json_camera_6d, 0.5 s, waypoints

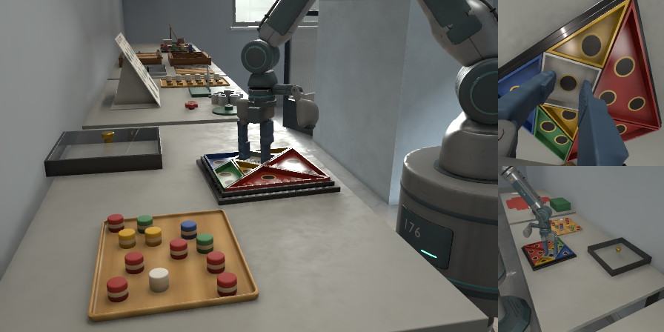R 35 -18 1147, 3 95 32, 87 13 -48, 42. Base. Camera 394, 0 -94 -33
{"arm": {"position": [0.035, -0.018, 1.147], "rotation": [0.493, -0.291, 0.820, 0.870, 0.129, -0.477], "gripper": 0.042}, "base": [0.000, 0.000, 0.000]}

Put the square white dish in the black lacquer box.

{"arm": {"position": [0.035, -0.017, 1.148], "rotation": [0.493, -0.291, 0.820, 0.870, 0.127, -0.477], "gripper": 0.035}, "base": [0.000, 0.000, 0.000]}
